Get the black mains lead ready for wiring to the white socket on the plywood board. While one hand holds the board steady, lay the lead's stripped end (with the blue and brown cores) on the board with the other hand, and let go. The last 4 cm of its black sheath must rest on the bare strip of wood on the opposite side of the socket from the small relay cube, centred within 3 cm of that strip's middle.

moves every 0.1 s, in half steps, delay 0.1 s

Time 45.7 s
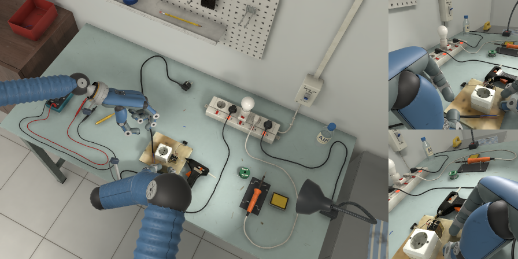C563 R481851382518569570595505471007t527551698i529598700m511570620r482565607e491722314 L460837418529587461408513463007t529448676i532401678m511430619r481435606e324744384

hold
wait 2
L503498496
Ri499504500
hold
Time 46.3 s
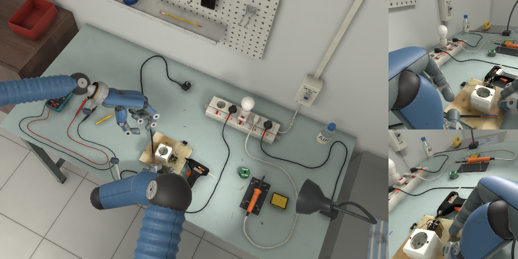C563 R481851382518569570595505471007t527551698i529598700m511570620r482565607e491722314 L460837418528588461408513463007t529448676i532401678m511430619r481435606e324744384

hold
R498504497
Rt499501500i498504501
R498498497t499491500i497513500 L493492499499498498500t500509500i499492500
R499482494t500480499i496524499 L480484504499496494500t500515503i497484505
R502460492501500502500t500469499i495534498 L460474511500492488500t499517512i495477520
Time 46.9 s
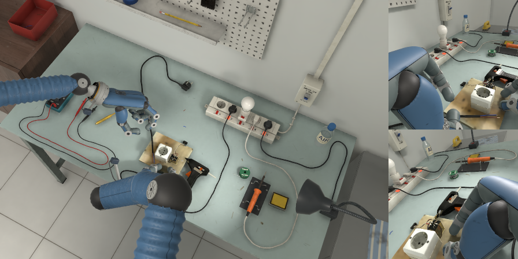C563 R481851382518569570595505471009t527550698i529600700m511570620r482565607e491722314 L460837418528587461408513463009t529449676i532400678m511430619r481435606e324744384

R510434490t500472499i496537497 L442462516500490484500t501524521i497481519
R523418487504500503500t500475500i500523500 L431454520500488479500t499525517i498480512
R539414483505500504500t500477500i501517501 L424450524499488478500t500530509i500480503
R556414481508500507500t500478501i502510503 L424450524498488476500t497529502i499473502e412548473
